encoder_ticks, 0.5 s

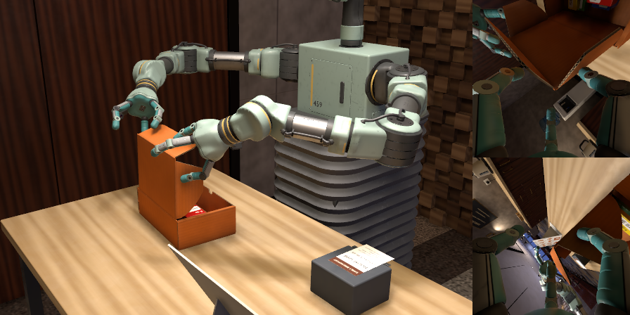R joints 92 55 -91 98 -82 34 35, 633 -170 236, 55 69 -47, -83 37 -42, 94, tips 0 -56 147, 44 29 147, -49 28 147. L joints 83 38 -76 90 111 -45 -4, 650 47 236, 43 -77 -47, -26 39 -88, 97, tips 0 57 147, 49 -28 147, -49 -28 147. Torso joints 295. Base. Camera 1233 1084 657, -56 -76 -34, -80 59 -1
3093,2676,1015,3163,1110,2440,2447,94,0,-56,147,44,29,147,-49,28,147,2992,2486,1178,3067,3311,1541,2005,97,0,57,147,49,-28,147,-49,-28,147,295,0,0,2048

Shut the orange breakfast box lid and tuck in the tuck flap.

3088,2697,1017,3178,1124,2441,2496,66,0,-49,147,41,24,146,-41,24,147,2990,2509,1170,3092,3308,1558,2068,75,0,44,146,35,-20,145,-35,-20,146,295,0,0,2048
